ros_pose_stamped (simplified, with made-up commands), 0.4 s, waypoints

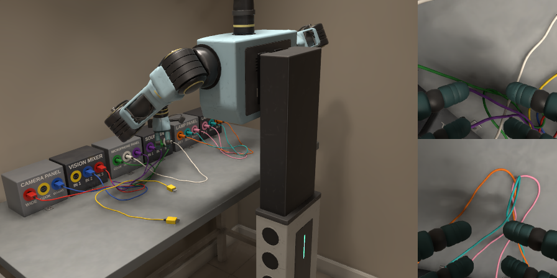R 330 -370 141, 0 1 -100, -25 97 1, 24, tips 19 -20 109, 19 20 109, -19 20 109, -19 -20 109. L 434 -2 99, 1 -1 -100, -75 66 -1, 28, tips 19 22 109, 19 -22 109, -19 -22 109, -19 22 109. Base. Camera -644 978 641, 62 -71 -33, -77 -64 -4
right_pose: {position: {x: 0.3299, y: -0.3701, z: 0.1407}, orientation: {x: 0.127, y: -0.992, z: -0.003, w: 0.001}}
right_gripper: {position: 0.0244}
right_thumb: {thumb_x: 0.0186, thumb_y: -0.0202, thumb_z: 0.1093}
right_index: {index_x: 0.0186, index_y: 0.0204, index_z: 0.1091}
right_middle: {middle_x: -0.0186, middle_y: 0.0199, middle_z: 0.1092}
right_ring: {ring_x: -0.0186, ring_y: -0.0203, ring_z: 0.1092}
left_pose: {position: {x: 0.4338, y: -0.0016, z: 0.0987}, orientation: {x: -0.415, y: 0.910, z: -0.004, w: 0.001}}
left_gripper: {position: 0.0283}
left_thumb: {thumb_x: 0.0186, thumb_y: 0.0223, thumb_z: 0.1092}
left_index: {index_x: 0.0186, index_y: -0.0222, index_z: 0.1089}
left_middle: {middle_x: -0.0186, middle_y: -0.0224, middle_z: 0.1089}
left_ring: {ring_x: -0.0186, ring_y: 0.0224, ring_z: 0.1089}
base: {forward: 0.0000, left: 0.0000, turn_left: 0.000}

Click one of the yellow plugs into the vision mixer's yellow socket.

right_pose: {position: {x: 0.3298, y: -0.3700, z: 0.1408}, orientation: {x: 0.127, y: -0.992, z: -0.002, w: 0.001}}
right_gripper: {position: 0.0246}
right_index: {index_x: 0.0186, index_y: 0.0203, index_z: 0.1088}
right_middle: {middle_x: -0.0186, middle_y: 0.0198, middle_z: 0.1093}
right_ring: {ring_x: -0.0186, ring_y: -0.0202, ring_z: 0.1093}
left_pose: {position: {x: 0.3900, y: 0.0361, z: 0.0955}, orientation: {x: -0.775, y: 0.632, z: 0.001, w: 0.002}}
left_gripper: {position: 0.0285}
left_thumb: {thumb_x: 0.0186, thumb_y: 0.0221, thumb_z: 0.1091}
left_index: {index_x: 0.0186, index_y: -0.0223, index_z: 0.1088}
left_middle: {middle_x: -0.0186, middle_y: -0.0221, middle_z: 0.1088}
left_ring: {ring_x: -0.0186, ring_y: 0.0225, ring_z: 0.1088}
